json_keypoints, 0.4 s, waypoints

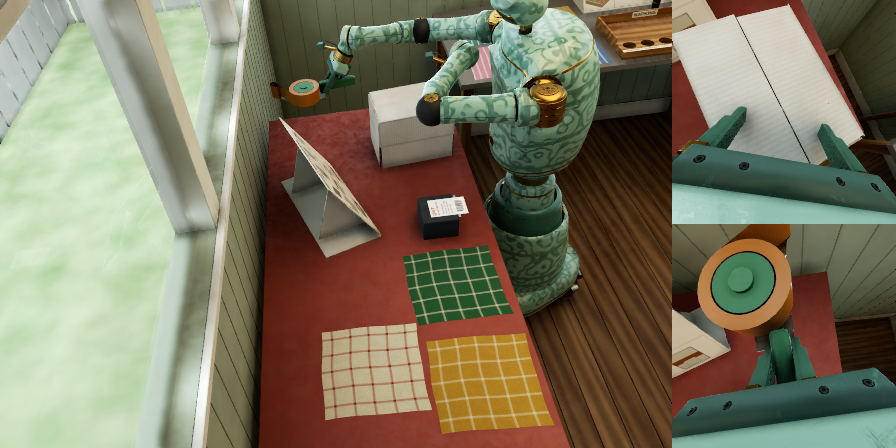R 707 -260 202, 54 8 -84, 15 -99 0, 22. L 352 -121 216, 50 -29 -81, -50 -86 0, 100. Base. Camera 595 1641 1353, 6 -72 -70, -99 3 -11
{"right": {"points": [641.7, -270.0, 302.5, 703.7, -239.6, 202.1, 710.0, -281.0, 202.2]}, "left": {"points": [291.8, -85.9, 314.0, 321.7, -172.8, 216.1, 382.2, -68.9, 216.2]}, "base": [0.0, 0.0, 0.000]}

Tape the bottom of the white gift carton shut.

{"right": {"points": [627.3, -276.4, 351.3, 690.8, -250.6, 251.5, 695.6, -281.8, 251.5]}, "left": {"points": [292.6, -85.8, 311.3, 322.0, -172.6, 213.3, 382.7, -69.2, 213.3]}, "base": [0.1, 0.0, 0.000]}
